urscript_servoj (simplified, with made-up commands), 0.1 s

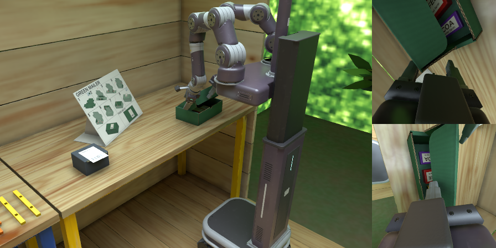R joints -23 36 41 118 -3 -46 -79, 361 -52 139, 45 23 -86, 85 18 50, 0. L joints -14 29 62 98 -6 -48 -115, 412 86 128, 59 -22 -78, -53 62 -58, 67. Torso joints 850. Base. Camera -742 1306 826, 62 -65 -45, -72 -69 1
right: servoj([-0.4051, 0.6322, 0.7241, 2.0584, -0.0441, -0.8059, -1.3742])
right: rq_move(255)
left: servoj([-0.2376, 0.5057, 1.0834, 1.7104, -0.1040, -0.8357, -2.0042])
left: rq_move(73)
set_torso([0.850])
set_base([0.000, 0.000, 0.0000])

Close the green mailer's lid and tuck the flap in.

right: servoj([-0.4000, 0.6883, 0.7330, 2.0035, -0.0460, -0.8163, -1.3776])
left: servoj([-0.2454, 0.5366, 1.0989, 1.6879, -0.0959, -0.8574, -2.0071])
set_base([0.000, 0.000, -0.0001])
